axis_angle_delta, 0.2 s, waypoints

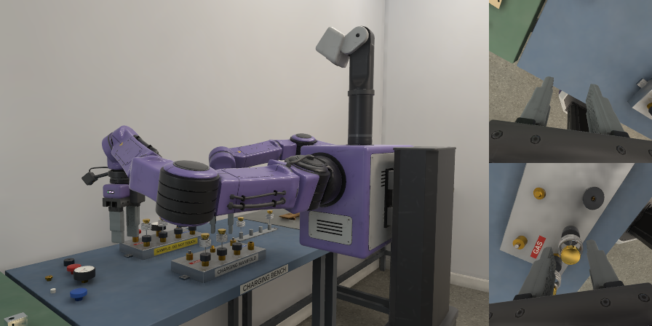R 435 119 130, 0 0 -100, -78 -63 0, 43. L 421 456 182, 0 -1 -100, 38 -92 1, 45. Base. Camera -340 908 405, 65 -75 -6, -76 -65 0

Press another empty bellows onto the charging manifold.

right position: 0.3 -0.6 2.3; rotation: -0.63 0.78 -0.03 0.1
left position: 0.0 0.0 0.0
